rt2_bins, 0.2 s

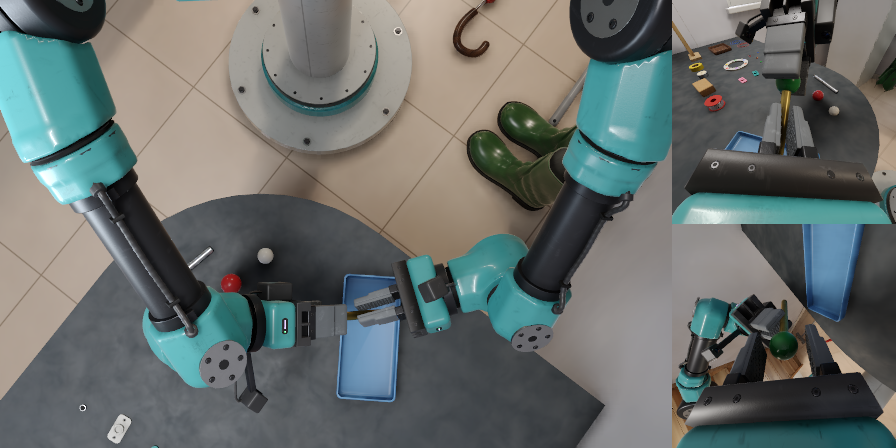R 695 6 957, 1 83 -56, -7 -56 -83, 50. L 690 63 936, 24 -96 -14, -94 -19 -27, 11. Camera 651 25 1759, -10 0 -100, 4 100 0

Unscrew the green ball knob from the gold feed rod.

0 128 128 127 128 128 128 120 128 128 128 128 128 128 255
